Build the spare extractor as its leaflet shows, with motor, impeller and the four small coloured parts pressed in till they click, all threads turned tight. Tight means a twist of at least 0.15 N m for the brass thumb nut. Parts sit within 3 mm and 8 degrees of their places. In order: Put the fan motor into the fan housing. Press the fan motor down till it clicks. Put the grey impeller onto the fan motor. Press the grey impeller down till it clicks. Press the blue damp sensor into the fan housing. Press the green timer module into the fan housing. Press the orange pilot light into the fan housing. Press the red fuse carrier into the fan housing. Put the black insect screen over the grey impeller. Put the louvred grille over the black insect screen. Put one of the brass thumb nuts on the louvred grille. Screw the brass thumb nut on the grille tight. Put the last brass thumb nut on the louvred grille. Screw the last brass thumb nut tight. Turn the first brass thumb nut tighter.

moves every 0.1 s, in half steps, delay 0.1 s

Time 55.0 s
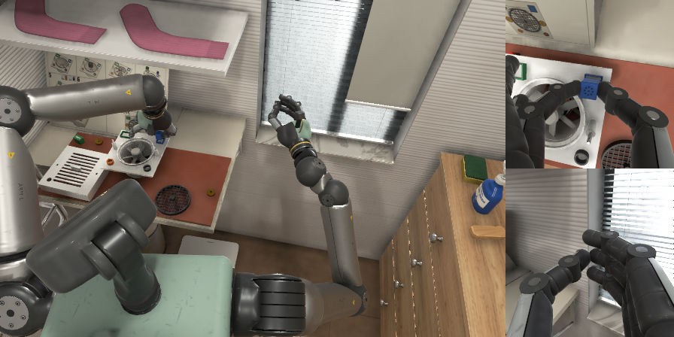C551 R526679457472491595596492528000t500492645i523502646m500507647r477502646e571743344 L435709455490593534598515488012t500516645i523422645m500486646r477423645e391620380

L499508498
L500504497499500498500
hold
hold
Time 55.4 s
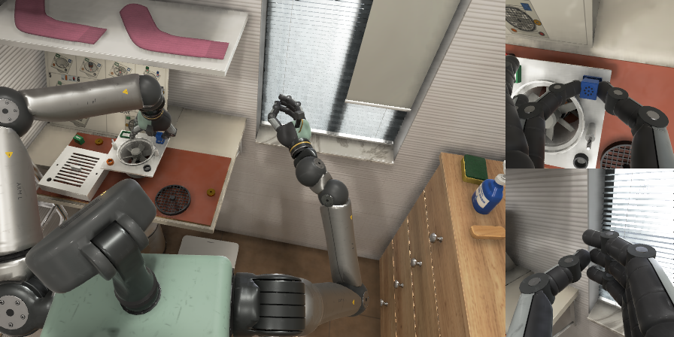C551 R526679457472491595596492528000t500492645i523502646m500507647r477502646e571743344 L435710456492594533598513488012t500516645i523422645m500486646r477423645e390621380

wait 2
Rm500496499 L497498497
L497498497502500499500
Rt500503499 L497500497
Rm500496498 L499502498
hold
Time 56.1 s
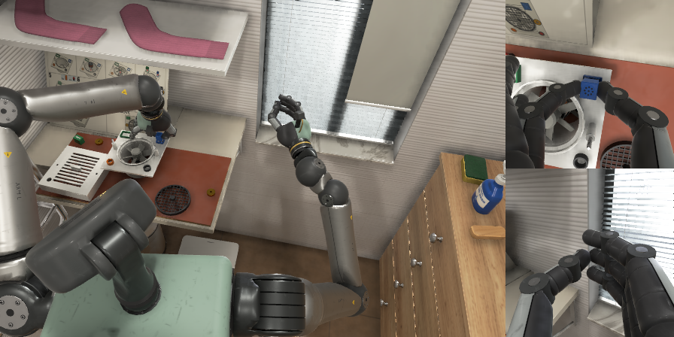C551 R526679457472491595596492528000t500492645i523502646m500506648r477502646e571743344 L435710456492594533598513488012t500516645i523422645m500486646r477423645e389621380

Rt500502499
L497498497
hold
L497500497t500479490i500499499m500532483r500498499
L497504497t500473485m500539475r500499499
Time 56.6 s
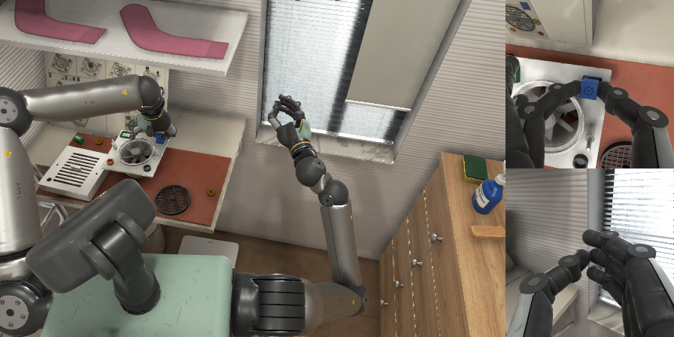C551 R526679457472491595596492528000t500492645i523502646m500506647r477502646e571743344 L435710456492594533598513488012t500515645i523422645m500486646r477423645e389621381

Rm500497499 L497508497m500540475
L497508497i500500501
L497508497t500473485i500501501
L495508497
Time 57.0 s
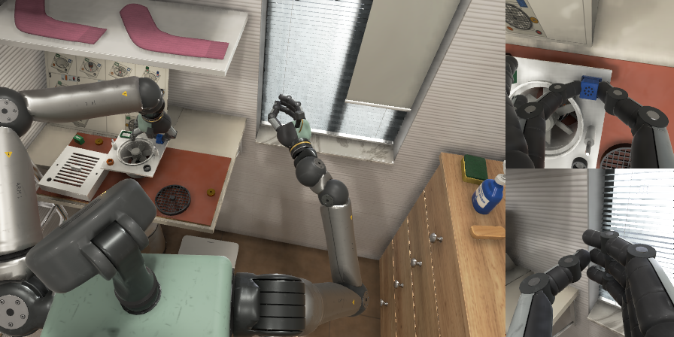C551 R526679457472491595596492528000t500492644i523502646m500507647r477502646e571743344 L435712455492594533598513488011t500515644i523421645m500486646r477422645e389622381

L495512497e491516515
L493516495e488522517
L492518496e491518515
L491522495
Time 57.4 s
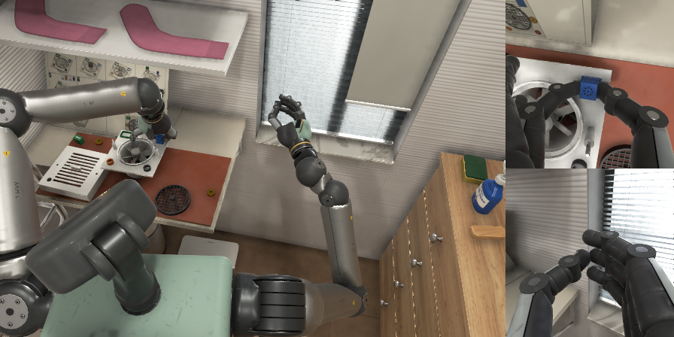C551 R526679457472491595596492528000t500492644i523502646m500507647r477502646e570743344 L435713455493594534599512488011t500514644i523422645m500486646r477422645e387623383

L491522495
hold
L491516495
L492510496
L496504498
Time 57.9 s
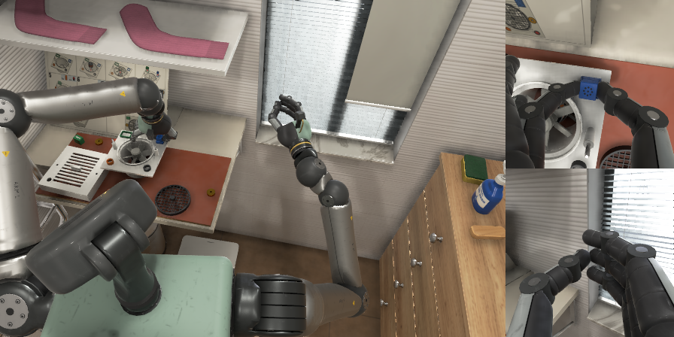C551 R526679457472491595596492528000t500492644i523502646m500507647r477502646e570743344 L435713455493594535599512488011t500514644i523422645m500486646r477422645e386624383

L496498498
L496496498
hold
hold
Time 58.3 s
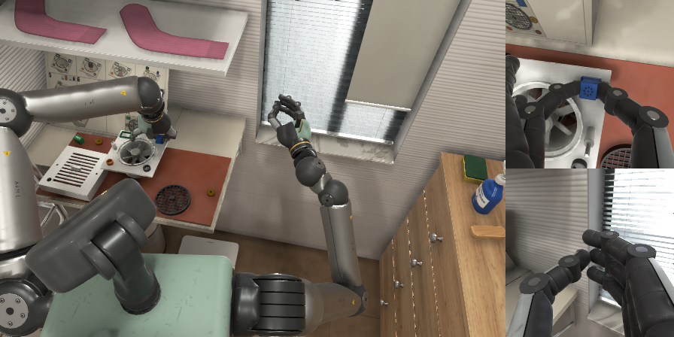C551 R526679457472491595596492528000t500492644i523502646m500507647r477502646e570743344 L435712456492594533598513488011t500515644i523422645m500486646r477422645e387624383

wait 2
L499498498t500486494m500522490
Lt500501500m500501500
Lm500499500
hold
Lt500500499
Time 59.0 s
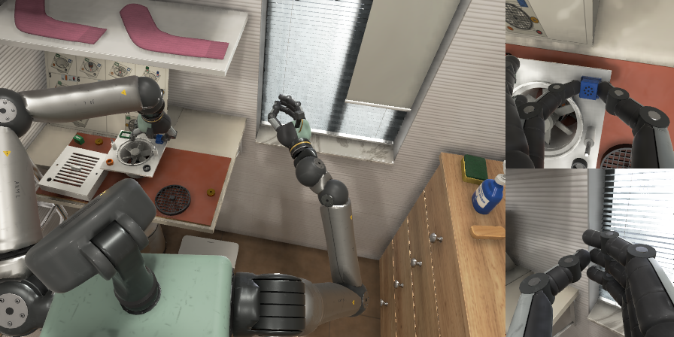C551 R526679457472491595596492528000t500492644i523502646m500507647r477502646e570743344 L435712456492594533598513488015t500517644i523422645m500484647r477422645e387624383

Lt500501500m500500499
Lt500505500i500498499m500496500r500498499
Lt500510500i500487493m500491500r500488494
Lt500512500i500484491m500488500r500483491
Lt500509500i500484490m500492500r500486492
Li500487491m500496500r500488491
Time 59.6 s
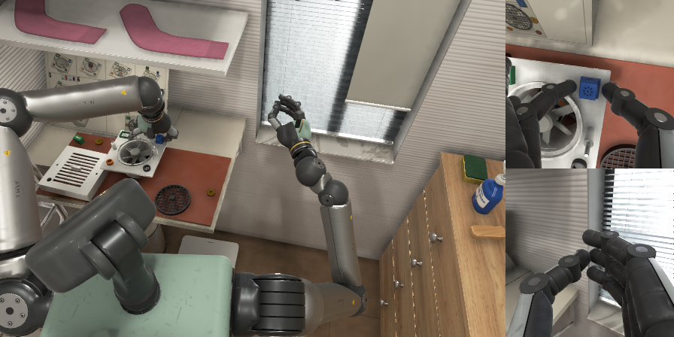C551 R526679457472491595596492528000t500492644i523502646m500507647r477502646e570743344 L435712456492594533598513488030t500524644i523413641m500476646r477412640e387624383

Li500490492
Rm500496498 Lr500493494
L497498497i500496497
hold
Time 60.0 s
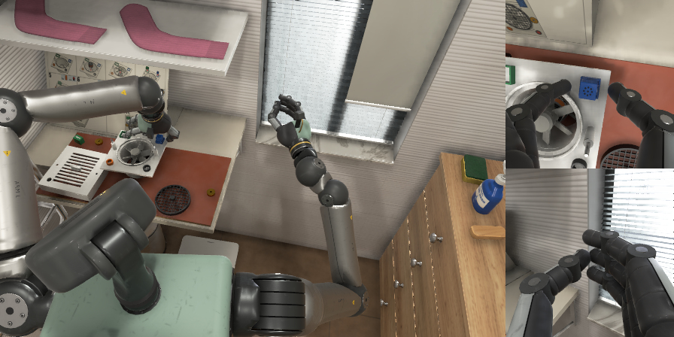C551 R526679457472491595596492528000t500492644i523502646m500506647r477502646e570743344 L435712456492594533598513488039t500529644i523400631m500472646r477401632e387624383

L499496498r500498499
L498488494
L495474484
L484464477500502500500
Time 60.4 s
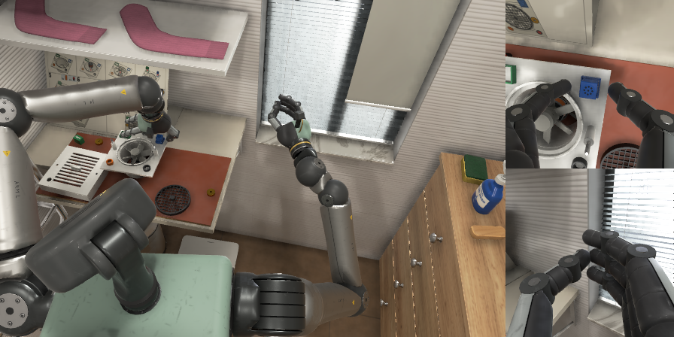C551 R526679457472491595596492528000t500492644i523502646m500506647r477502646e570743344 L435711455492594533598513488039t500529644i523397629m500472646r477397629e387623382

L467460475500504500500r500499499
L452460479499506498500
Rm500497499 L442464480499506498500r500498498
L439470482500506500500
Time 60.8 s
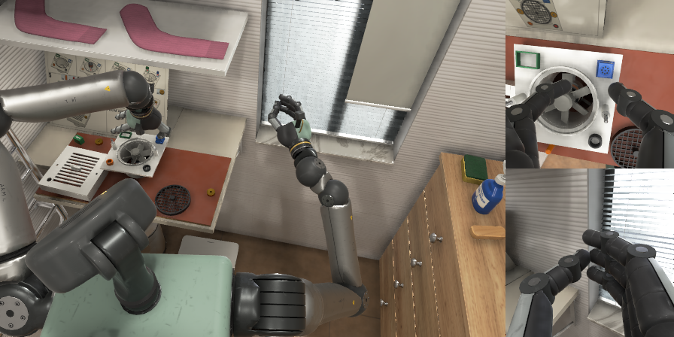C551 R526679457472491595596492528000t500492644i523502646m500506647r477502646e570743344 L429703451493594534598512485039t500529644i523397629m500472646r477399631e380619377

L442476488500508500500
L438484493500508500500
L432490496500508500500
L426496498500508500500e445520486
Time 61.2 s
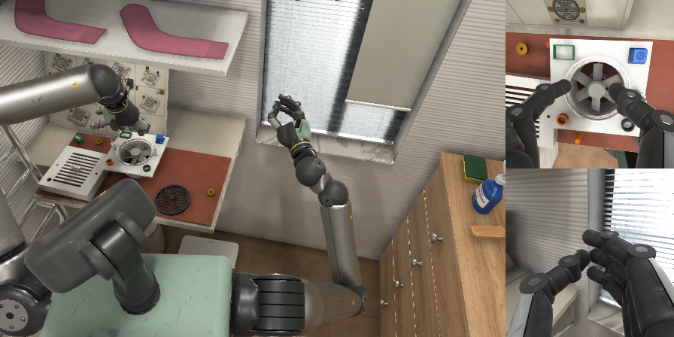C551 R526679457472491595596492528000t500492644i523502646m500507647r477502646e570743344 L416698449495594534597512480039t500529644i523397629m500472646r477399631e368618370

L422500502500510500500e442528488
L420506506500510500500
L424510507500510500500
L429514511500510500500
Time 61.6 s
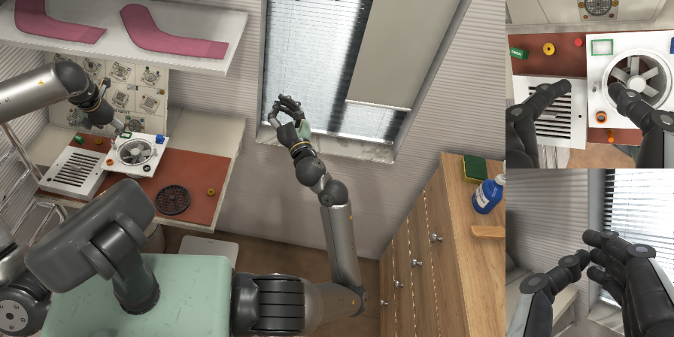C551 R526679457472491595596492528000t500492644i523502646m500507647r477502646e570743344 L399698450498594534595512472039t500529644i523397629m500472646r477399631e355623366

L435518512500508500500e463532496
L437522515500508500500e463538502
L438524519501510502500
L438530525501510502500
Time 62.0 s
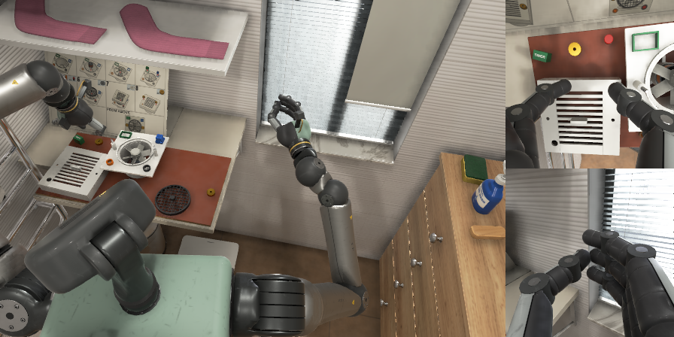C551 R526679457472491595596492528000t500492644i523502646m500507647r477502646e570743344 L385702453501594534593511466039t500529644i523397629m500472646r477399631e346630364

L437536527500508500500
L438542532502508499500e479544515
L444546535503508500500e482546519
L450544533503506500500
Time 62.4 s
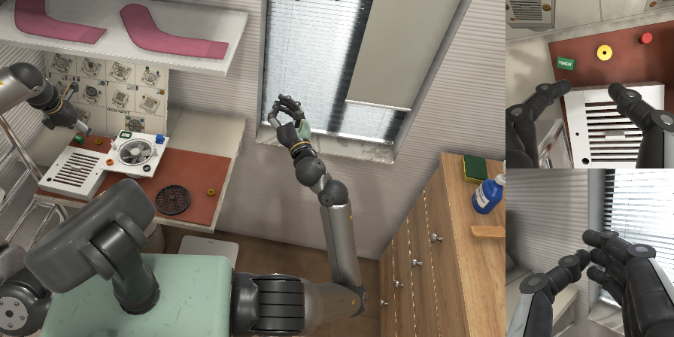C551 R526679457472491595596492528000t500492644i523502646m500507647r477502646e570743344 L371710460504594534590511459039t500529644i523397629m500472646r477399631e341637366

L463534527500506500500
L477522516
L492508506
Rm500496499 L498498501503500500500
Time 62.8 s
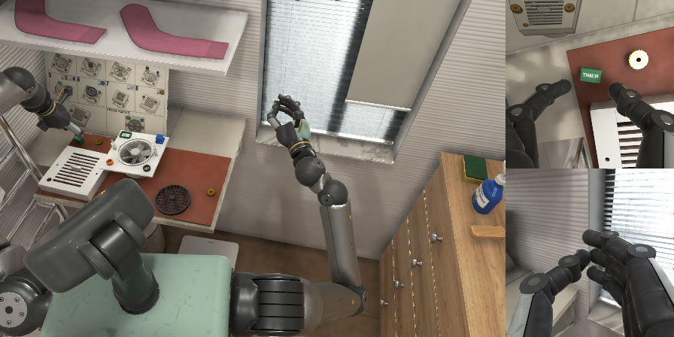C551 R526679457472491595596492528000t500492644i523502646m500507647r477502646e570743344 L363719466505594534589511455039t500529644i523397629m500472646r477399631e340642369

L500496497
hold
hold
hold
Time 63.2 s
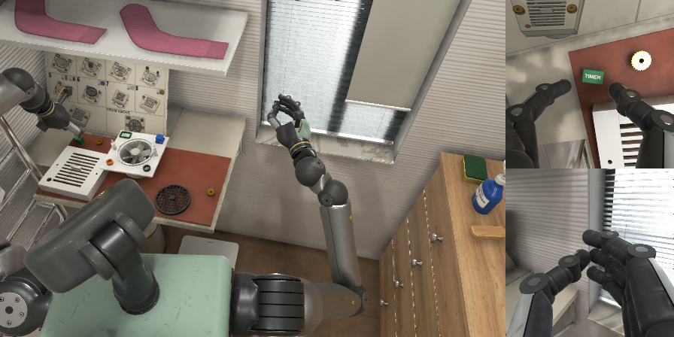C551 R526679457472491595596492528000t500492644i523502646m500506648r477502646e570743344 L362719467505593535589512455039t500529644i523397629m500472646r477399631e339643369

hold
L503498497
hold
L503498497
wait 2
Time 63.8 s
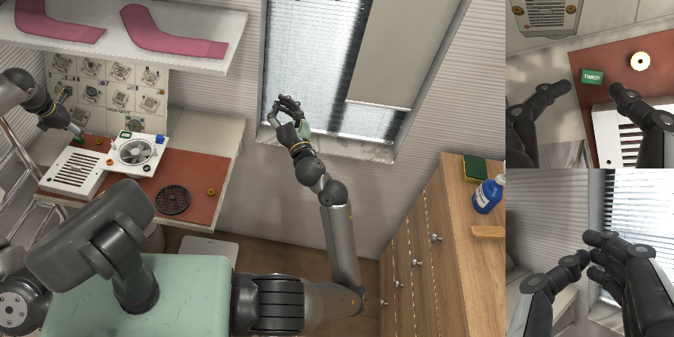C551 R526679457472491595596492528000t500492644i523502646m500506648r477502646e570743344 L363719466505593535589512455039t500529644i523397629m500472646r477399631e339643369

L502518506
L504538512
L502544509
L500536503501500502500
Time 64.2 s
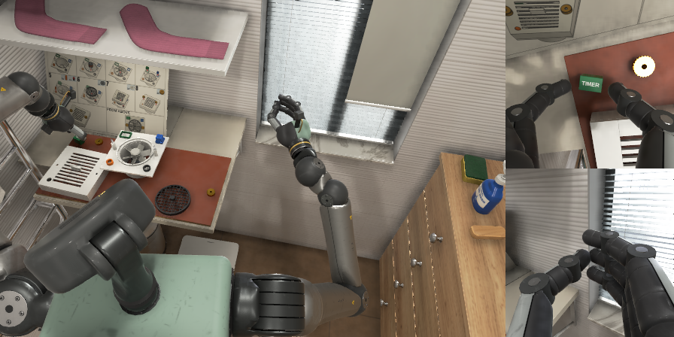C551 R526679457472491595596492528000t500492644i523502646m500506648r477502646e570743344 L364724468505594535589512455039t500529644i523397629m500472646r477399631e340644371

L500520497
hold
hold
hold
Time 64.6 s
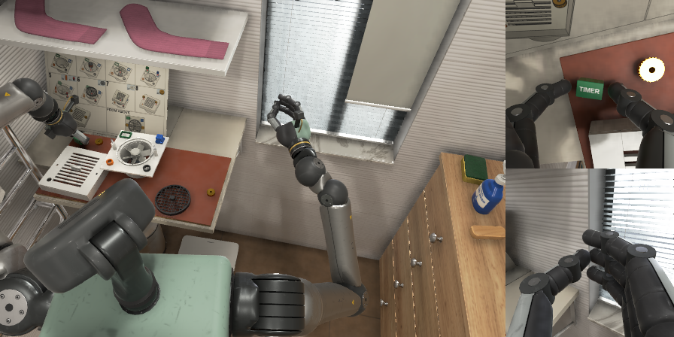C551 R526679457472491595596492528000t500492644i523502646m500506648r477502646e570743344 L364728468505593535589513455039t500529644i523397629m500472646r477399631e340647372

Lt500499500m500501500r500498498
L499498498t500496500m500504500
hold
Lm500504500
Lt500496500m500504500
Lm500504500
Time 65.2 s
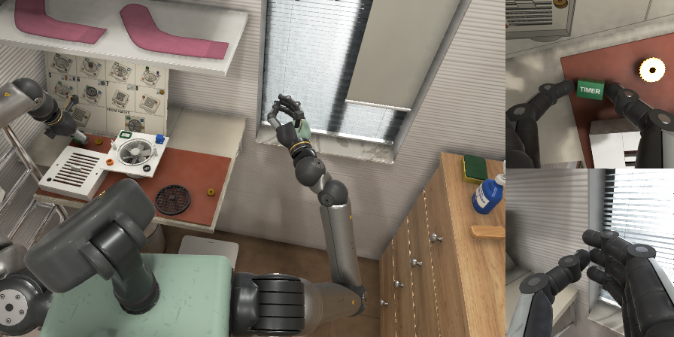C551 R526679457472491595596492528000t500492644i523502646m500506648r477502646e570743344 L363728468505593535589513455033t500526644i523397629m500476646r477400631e340647372

Lt500496500m500504500
Lm500504500
Lt500501500m500501500
Lt500496499i500502501m500508498r500498499
Lt500491497i500505504m500516494r500502501
Lt500485495i500506505m500522491r500505504
